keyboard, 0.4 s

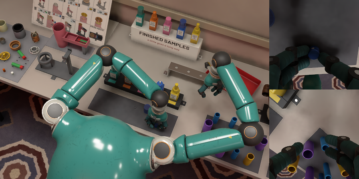R 352 1341 865, -1 100 0, 92 1 39, 35, tips 0 -26 146, 12 25 147, -12 25 147. L 125 1499 785, 0 100 0, 87 0 -50, 12, tips 0 15 145, 12 -16 147, -12 -14 146. Base. Camera 1520, 1 84 55, 100 -2 0

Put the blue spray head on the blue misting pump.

R> x1 L> d1 r12 w2 q4 x12
